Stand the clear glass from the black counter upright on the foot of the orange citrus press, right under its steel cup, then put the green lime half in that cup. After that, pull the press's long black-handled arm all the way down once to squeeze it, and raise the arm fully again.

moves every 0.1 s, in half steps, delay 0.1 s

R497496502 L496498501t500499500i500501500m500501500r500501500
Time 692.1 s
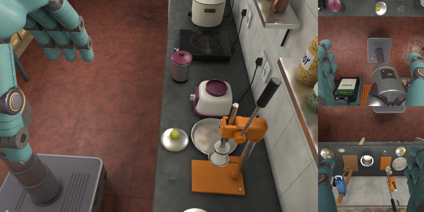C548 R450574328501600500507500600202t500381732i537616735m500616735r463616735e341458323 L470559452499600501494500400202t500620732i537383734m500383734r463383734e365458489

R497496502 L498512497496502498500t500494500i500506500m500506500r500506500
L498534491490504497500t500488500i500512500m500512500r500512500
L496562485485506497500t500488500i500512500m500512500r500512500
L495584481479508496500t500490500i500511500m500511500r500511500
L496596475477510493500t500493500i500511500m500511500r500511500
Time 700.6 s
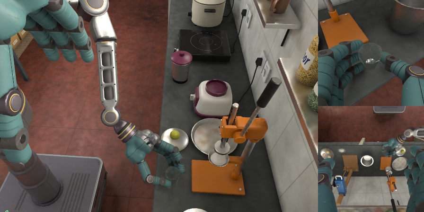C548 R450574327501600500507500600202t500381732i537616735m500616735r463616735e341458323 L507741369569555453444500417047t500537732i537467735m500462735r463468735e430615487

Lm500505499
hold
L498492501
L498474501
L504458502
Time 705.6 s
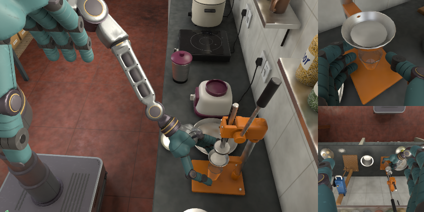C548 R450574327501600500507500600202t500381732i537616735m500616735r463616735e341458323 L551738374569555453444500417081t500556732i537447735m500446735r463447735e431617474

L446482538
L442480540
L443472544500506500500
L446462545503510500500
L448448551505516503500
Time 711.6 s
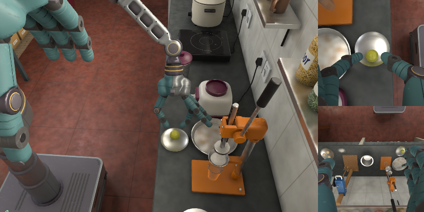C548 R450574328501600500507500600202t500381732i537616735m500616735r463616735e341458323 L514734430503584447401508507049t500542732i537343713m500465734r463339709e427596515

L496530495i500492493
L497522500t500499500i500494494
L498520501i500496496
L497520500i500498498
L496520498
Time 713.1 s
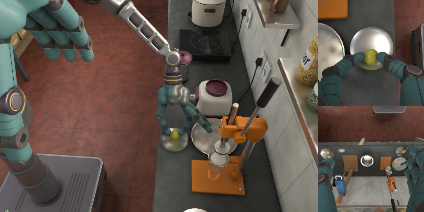C548 R450574328501600500507500600202t500381732i537616735m500616735r463616735e341458323 L514746430503585447401508507033t500531732i537336706m500470735r463336706e426606509

Lt500492497i500510508m500513496
Li500510508r500510508
Li500510508r500510508
Li500510507r500510507
Li500511507r500511507
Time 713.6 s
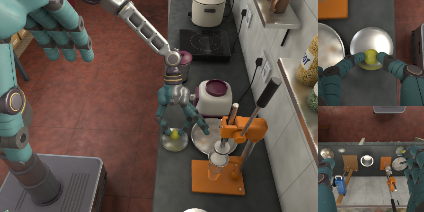C548 R450574328501600500507500600202t500381732i537616735m500616735r463616735e341458323 L514746430503585447401508507030t500531732i537349718m500472735r463349717e426606509

Li500511507r500511507
Rt500501500i500499500m500499500r500499500 Li500511506r500511506
R509502505505500496500t500507500i500493500m500493500r500493500 L497476500i500511506r500511506
R526508510514500492500t500512500i500488500m500488500r500488500 L499452498499498498500i500511506r500511506
R541518513523498487500t500511500i500489500m500489500r500489500 L504436489496492498500i500510505r500511505
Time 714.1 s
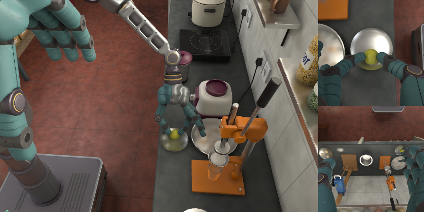C548 R452575329502600503507497600199t500385732i537612735m500612735r463612735e341458323 L514743429504585447401509506030t500531732i537366728m500472734r463366727e426605510

R553524519529498485500t500509499i500489499m500489499r500489499 L508436478493484501500i500508504r500508504
R563528522531498481500t500507499i500489499m500489499r500489499 L512440463490476500500
R571530523531496478500t500506500i500489500m500489500r500489500 L517446454486470498500
R577532526531496475500t500506500i500488500m500488500r500488500 L519450447485468497500e497486512
R580536531529496475500t500507500i500487500m500487500r500487500 L520452448483466498500
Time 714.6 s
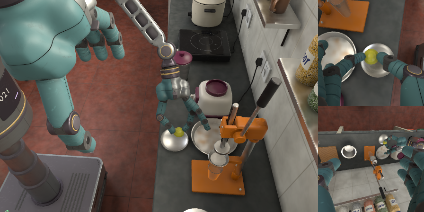C548 R469582335515595528501471596167t500398732i537594734m500594734r463594734e349462319 L518728420517580443402510485030t500531732i537375732m500472734r463375732e427591517

R586536534523496474500t500508500i500488500m500488500r500488500 L522450447483466498500
R587538536517498474500t500509500i500488500m500488500r500488500 L521452446485466497500
R586536539509500473500t500509499i500488500m500488500r500488500 L521450443485466497500
R584536539502502473500t500510499i500488500m500488500r500488500 L518450442485466497500
R583534541493504475500t500511500i500488500m500488500r500488500 L520448444485466497500
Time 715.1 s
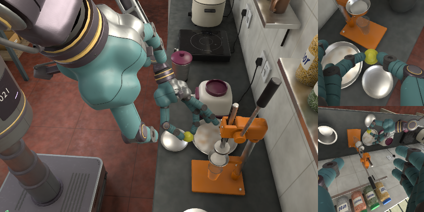C548 R494593345532584543490457590137t500410732i537575734m500575734r463575734e363471313 L525716406539571442413508452030t500531732i537375732m500473734r463375732e430580515

R583534541486506476500t500511500i500488500m500488500r500488500 L520448444485466497500
R585534543480510475500t500512500i500488500m500488500r500488500 L521450446488466497500
R582534543475514474500t500512500i500488500m500488500r500488500e554506552 L518454448488468497500
R569526540473516478500t500512500i500488500m500488500r500488500e549502563 L515462460490476497500
R553518535476516483500t500511500i500488500m500488500r500488500e546498571 L507476477494486499500
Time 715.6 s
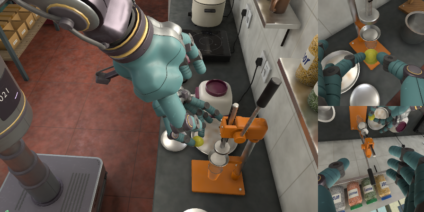C548 R518604354549582528490474596104t500425732i537557734m500557734r463557734e377475319 L531703392558563449433501426030t500530732i537375732m500473734r463375732e437565498

R545514531479514486500t500512500i500488500m500488500r500488500e544498582 L505482483496490498500
R539512528480512488500t500512500i500489500m500489500r500489500e544498595 L501486489
R537514524481512489500t500512500i500495500m500495500r500495500e542498609
R536510520481512489500t500512500i500495500m500495500r500495500e541500620
R532510521481512489500t500512500m500498500r500498500e538504630
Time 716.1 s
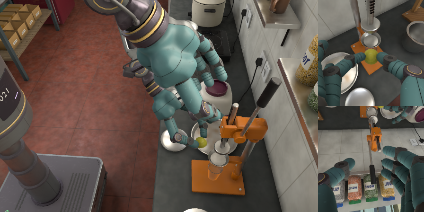C548 R530609360559580508500490599073t500441732i537543734m500543734r463543734e386474339 L533701388562561451438500422030t500530732i537376732m500473734r463375732e439561491

R529508521483510491500t500512500i500498500e535510632 L497496500500500500500
R522502516487508493500t500502500i500499500m500499500r500499500e528514613
R511496507t500507498i500496499m500495499r500495499e519512569
R500496500495502497500t500504500i500500501m500499500r500499500e512508531
Rt500506499i500498500m500498500r500498500e511508514
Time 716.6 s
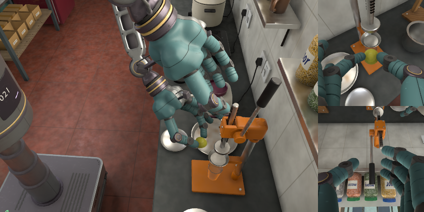C548 R537611363564577497506499600058t500453731i537539734m500539734r463539734e392475363 L533701389562561451438500422030t500530732i537376732m500473734r463375732e439561491

Rt500512498i500495499m500496499r500496499
Rt500501501i500501500m500502501r500502501
Rt500499501m500502500r500502500
hold
R493494498m500502500r500502500 L497496500
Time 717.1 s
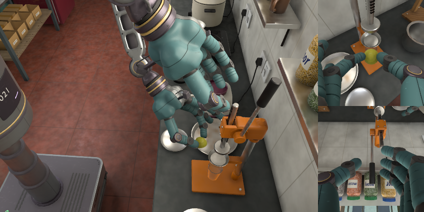C548 R537611363564577496505500600053t500458732i537540735m500540734r463540734e392475365 L533701389562562451438500422030t500530732i537376732m500473734r463375732e439561491

hold
R493494498
hold
hold
L518496484
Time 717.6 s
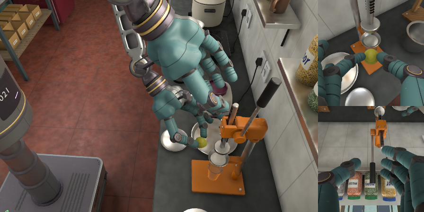C548 R536610363564576496506500600055t500457732i537540735m500541734r463541734e391474365 L533701389562562451438500422030t500530732i537376732m500473734r463375732e439561491

L540496466
L555496454
L558496454
L549498459
L538502470
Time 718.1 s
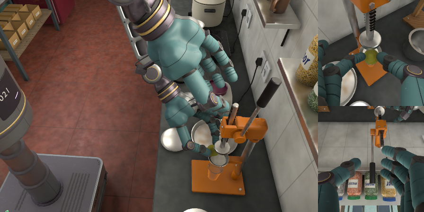C548 R536610363564576496505500600055t500457732i537540735m500541734r463541734e391474365 L545701379561562450437499422030t500530732i537376732m500473734r463376732e441566482

L520506484
L509510495
L500514500
R498496501 L497514500t500493498
R498496501 L497508500t500497499i500490495m500505498r500490495
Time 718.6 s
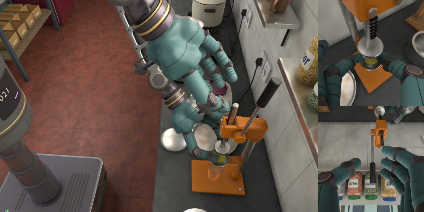C548 R536610363564576496506500600055t500457732i537540735m500541734r463541734e391474365 L549705376561562451438500422030t500530732i537376732m500473734r463375732e441571476

Lt500505500i500478488m500496499r500478488
Lt500510500i500471483m500489500r500470483
Lt500511500i500474483m500489500r500473482
Li500480485r500481485
Lt500504500i500488490m500497500r500493494
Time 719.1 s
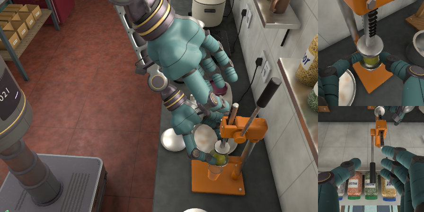C548 R536610363564577496506500600055t500457732i537540735m500541734r463541734e391474365 L549706376562562451438500422048t500539732i537345715m500463734r463344714e441573476

Lr500496496
Lr500496496
Li500498498r500494494
Li500497497r500491492
hold
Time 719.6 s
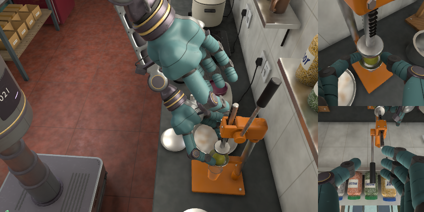C548 R536610363564577496506500600055t500457732i537540735m500541734r463541734e391474365 L549706376562562451438500422052t500542732i537338709m500461734r463345715e441573476

hold
Li500496496
R500496500 L495494504t500503500m500497500r500494494
R517496499 L486484511t500507500m500493500
R537496502 L473474521
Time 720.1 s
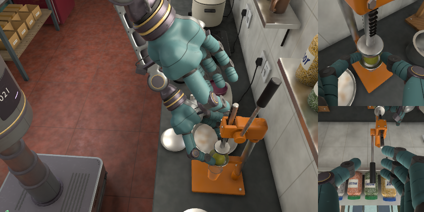C548 R537610363564576496506500600055t500457732i537540735m500541734r463541734e392474365 L549706376562562451438500422054t500543732i537339710m500460734r463340710e441572476

R555496502 L463472527r500494494
R568496503500498500500 L458472533i500495495
R567494501 L445470543
R558496500 L434464555498502501500
R547494501502498496500 L432456566494506499500
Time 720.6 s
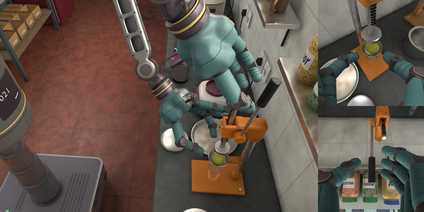C548 R553610362563578496505501600056t500457732i537540735m500541734r463541734e401483361 L538699386562561452438501421066t500548732i537339710m500454734r463340711e440562486

R538492500 L442452571492512496500e462502629
R531494501 L458450573488518494500e454522635
R528496501 L475450568484520492500e443546641
R520498500t500505500i500495500m500495500r500495500 L484456561484520492500e437560636
R509498498 L484466548488516494500e437578621
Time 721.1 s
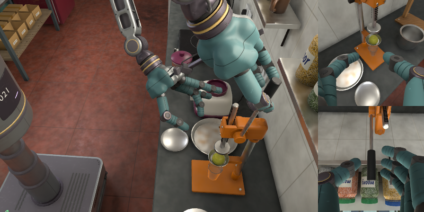C548 R564610362563577497505500600055t500457732i537540735m500541734r463541734e408491358 L526686403560554441430499428066t500549732i537339710m500454734r463340711e430557515

Rt500505500i500495500e512510499 L486470537489514493500e433598612
Rt500505500i500495500m500495500r500495500 L488468533488512494500
Rt500505500i500495500m500496500r500496500 L487472535488512494500
Rt500505500i500495500m500496500r500496500 L488470537489510493500
Rt500505500i500495500m500496500r500496500 L489470541489510493500e385692570
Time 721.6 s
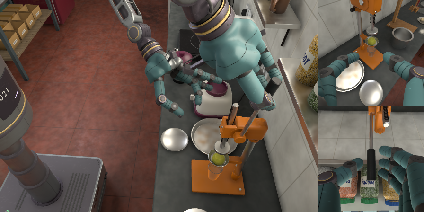C548 R564610362564577497504500600041t500464732i537533735m500533734r463533734e409491358 L523678413554547430422497437066t500549732i537339710m500454734r463340711e413576541

Rt500505500i500495500m500496500r500496500 L490468536488510491500e391686545
Rt500505500i500495500m500496500r500496500 L488468537487510493500e408658522
Rt500505500i500495500m500496500r500496500 L487458545485514491500e415636508
Rt500505500i500495500m500496500r500496500 L484446564481518489500e415634495
R496496498t500504500i500495500m500496500r500496500 L481438576479522486500e426620484
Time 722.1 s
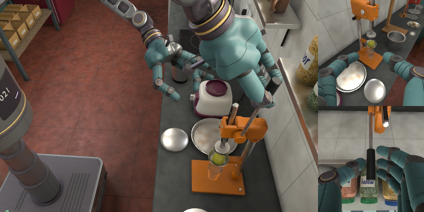C548 R564610362564577497504500600028t500471732i537526735m500528734r463528734e409492357 L521669426549538421416498447066t500549732i537339710m500454734r463340711e389609554

Rt500504500i500495500m500496500r500496500 L481436576479522486500e450592478
Rt500504500i500495500m500496500r500496500 L485446562480518488500
Rt500499500i500495500m500496500r500496500 L489460544485514491500
R498498497t500499500i500495500m500501500r500496500 L493474523491508495500
Ri500495500m500501500r500496500
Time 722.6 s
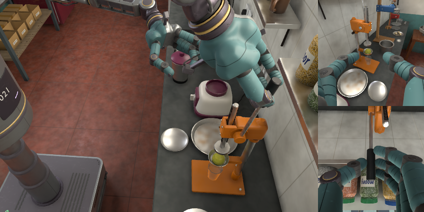C548 R564610363564577497504500600021t500474732i537518735m500523735r463522734e408492357 L517656443538522410408500461066t500549732i537339710m500454734r463340711e377627552

Ri500495500r500496500 L496494495
Ri500495500r500496500
Ri500495500r500496500
R496496498i500495500r500496500
Rr500496500
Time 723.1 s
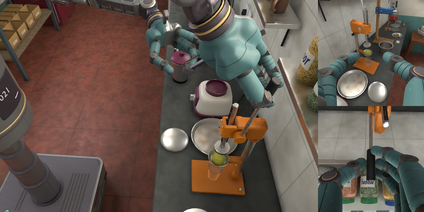C548 R564610363564577497504500600023t500473732i537511735m500525735r463516734e409492357 L517655444538521410408500461066t500549732i537339710m500454734r463340711e377628552

Rr500496500 L498496494
Rr500496500
Rr500495500
Rt500505498i500497499m500498499r500499499
Rt500511496i500494498m500494498r500496498
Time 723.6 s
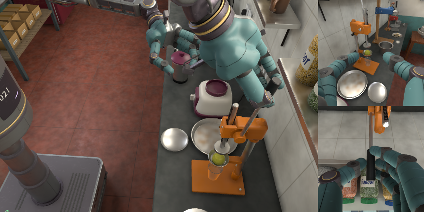C548 R564610363564577497504500600023t500473732i537509735m500525735r463512735e408492357 L517655443538521410408500462066t500549732i537339710m500454734r463340711e377628551

R493496498i500495498m500495499r500497498
R482494499500500497500i500496498m500495499
R464492500t500510496i500497498m500494498r500495498
R442494500501500494500t500512495i500497498m500492497r500494497
R423498502499500493500i500498499
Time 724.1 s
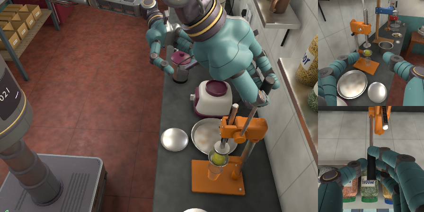C548 R560610363566575497504500600019t500477731i537502732m500524734r463511734e406489358 L517655443537521410408500462066t500549732i537339710m500454734r463340711e377628551

R408506503498500491500t500513496i500498500m500490497
R400516505498502491500t500514495i500497499m500488496r500496499 L496496498500500500500
R396530503499502493500t500515494i500496499m500487496r500496499 L498496497
R397540505498502494500t500516493m500485494
R403552503497502492500i500497499m500483495e492506587
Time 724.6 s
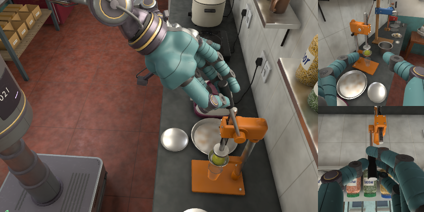C548 R535615364573568498504499600017t500480730i537498731m500525735r463505732e394477373 L517655443537520409408500462066t500549732i537339710m500454734r463340711e377628551

R408562503497502492500t500515494m500483494e507522583
R416574500497502492500m500483494e523540581
R425582498497502492500i500498500r500498500e536556578
R436588497497502492500m500484494e548572571
R446592496498500494500m500483494r500497500e555582561
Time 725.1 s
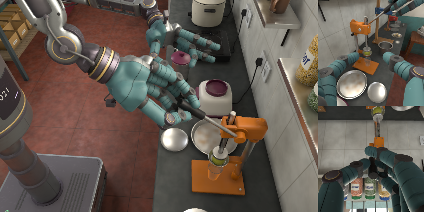C548 R514634365579561497504499600011t500484729i537496730m500523735r463505731e395482394 L517655443537521410408500462066t500549732i537339710m500454734r463340711e377628551

R459590497498500494500e558590548
R471588495499502496500e556592540
R479582493500502497500t500512495m500482493r500501501
R486578496499502498500
R492576493500502503500t500514494m500486495r500499501
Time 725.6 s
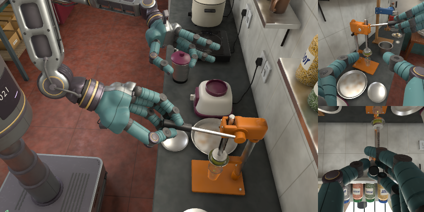C548 R506653366585552497504500600012t500483729i537495730m500524735r463501729e409504407 L517655443538521410408500462066t500549732i537339710m500454734r463340711e377628551

R497574492499502506500
R499572493501502507500
R502570493502502509500
R507568492501502512500
R507568492500502513500
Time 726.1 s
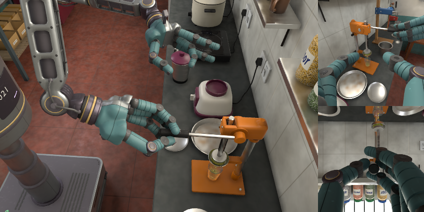C548 R505664365589546497504500600012t500484729i537495730m500524736r463495726e417521411 L516655443537521410408500462066t500549732i537339710m500454734r463340711e377628551

R506564498
R504558499500502510500t500511495m500485495
R504552499
R503546498
Rr500511508 L502500496
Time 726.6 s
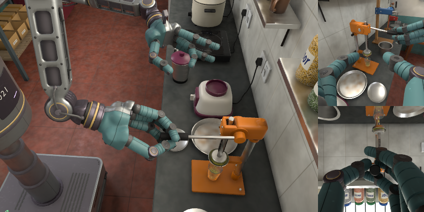C548 R506669365589545497504499600007t500487728i537495730m500523735r463488723e419528411 L516655443538520410408500462066t500549732i537339710m500454734r463340711e378628551

hold
hold
R500528497499500511500
R498508497498500514500
R496478498500500516500
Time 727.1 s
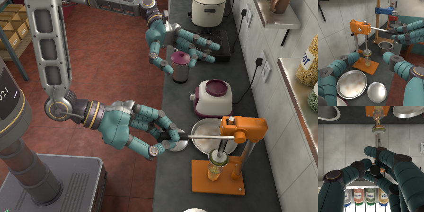C548 R506668365588547497504499600007t500488728i537495730m500523735r463488723e419526410 L517655443537521410408500462066t500549732i537339710m500454734r463340711e378628551

R496448498500502516500
R500424500500502516500 L496494498
R508404501498500514500
R518392501500500513500t500510496m500484495r500508505
R531390501500500513500r500507504
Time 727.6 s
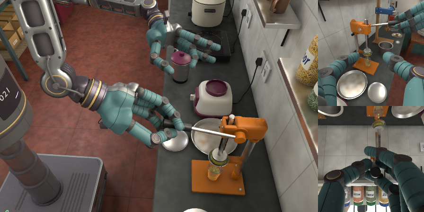C548 R507650364582557497504500600007t500489728i537495730m500524736r463491726e408502405 L517655443537521410408500462066t500549732i537339710m500454734r463340711e377628551

R544394501500500510500r500505502
R557398501499500508500m500483494r500503501
R567404501501500507500
R578408502501500507500r500503501
R590416501501498504500
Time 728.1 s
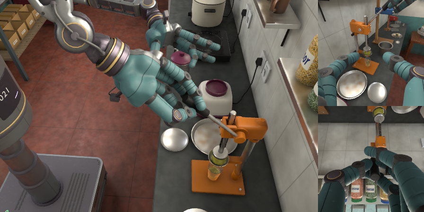C548 R521626363573568496505500600008t500489728i537495730m500526736r463493728e393479389 L517655443537520410408500462066t500549732i537339710m500454734r463340711e377628551

R599422503501498502500
R605436504502498499500t500509497r500500499
R603452505502498496500
R598466505502498496500t500512495m500477493r500495496
R595476504502496496500
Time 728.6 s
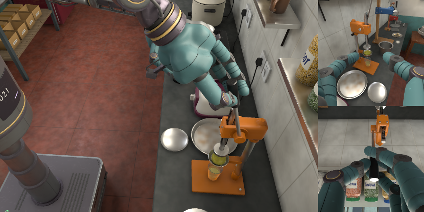C548 R545612362565576496506501600017t500484730i537495730m500530737r463498731e396479365 L517655443538521410408500461066t500549732i537339710m500454734r463340711e377628551

R588484505502496496500
R578492505501496494500m500478494
R561496506501496492500t500517493m500479494r500493495
R543498507501498492500t500515494m500483495r500494496
R523496507t500507498m500494499r500498500
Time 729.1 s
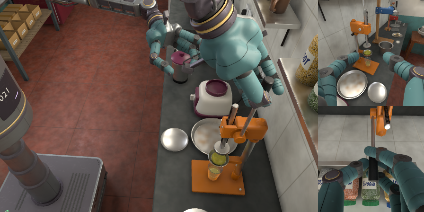C548 R564610361561579496505501600018t500481731i537495730m500527737r463496729e409492355 L517655443538521410408500462066t500549732i537339710m500454734r463340711e377628552

Rt500500499m500502500r500502502
Rt500499500i500502501m500503500r500503501
R501494507t500499499i500504501m500504500r500503500
Rt500500499i500506501m500504500r500503499
Rt500498499i500510502m500505500r500506500
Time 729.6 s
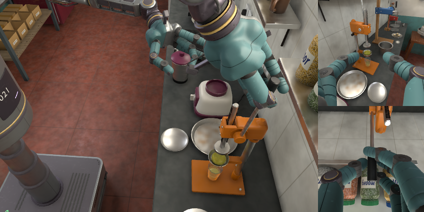C548 R566610362563578497505501600026t500477732i537493729m500530737r463500731e410494356 L517655443537521410408500462066t500549732i537339710m500454734r463340711e377628552

Rt500491499i500528505m500507499r500518502
Rt500484499i500539505m500510498r500529502
Rt500477499i500550505m500513498r500534503
R503494500t500481500i500542505m500513499r500523502
Rt500491501i500519502m500508500r500516502
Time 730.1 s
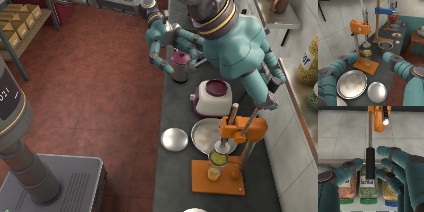C548 R566610363564577497504500600056t500459731i537535733m500543735r463531733e410494356 L517655443538521410408500462066t500549732i537339710m500454734r463340711e377628551

Rt500499501i500502501m500502500r500507501 L498496497
Rt500503501i500496501m500497500
Rm500496499
Rm500495499
Rm500496500
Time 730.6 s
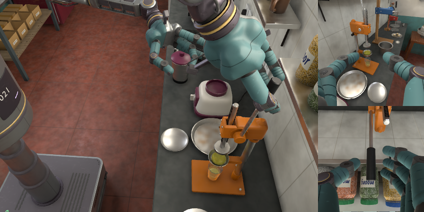C548 R566610362564577497505500600062t500455732i537542734m500545735r463541734e410494356 L517655443537521410408500462066t500549732i537339710m500454734r463340711e377628551

Rt500498500i500502500m500499500r500503500
R480494498t500492500i500508500m500506500r500509500
R459488499t500486500i500513500m500513500r500514500
R434482501t500483500i500517500m500517500r500517500
R417476501t500485500i500514500m500515500r500514500
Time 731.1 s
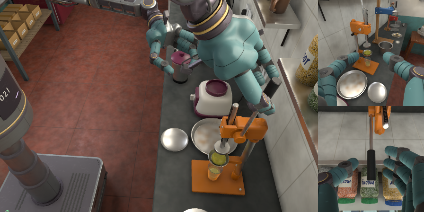C548 R562609363564577497505500600075t500447732i537551734m500551734r463551734e408491356 L517655443537521409408500462066t500549732i537339710m500454734r463340711e377628551

R407476502
R407478502 L498496497
R412482501i500502500
R416482500
R432484500
